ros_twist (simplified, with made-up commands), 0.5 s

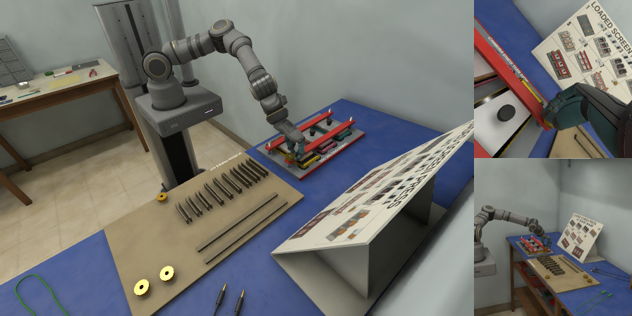R 593 166 840, 0 0 -100, 100 8 0, 2, tips 21 37 101, 19 46 104, 7 57 106. Base. Camera 941 -258 1288, -64 41 -64, 59 80 -9

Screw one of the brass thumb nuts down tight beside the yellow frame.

twist: {linear: {x: 0.001, y: 0.015, z: 0.001}, angular: {x: 0.01, y: 0.00, z: 0.02}}
gripper: {position: 0.000}
thumb: {thumb_x: -0.001, thumb_y: 0.005, thumb_z: -0.001}
index: {index_x: 0.000, index_y: -0.003, index_z: 0.001}
middle: {middle_x: 0.001, middle_y: -0.002, middle_z: -0.001}
cmd_vel: {linear: {x: 0.000, y: 0.000}, angular: {z: 0.000}}
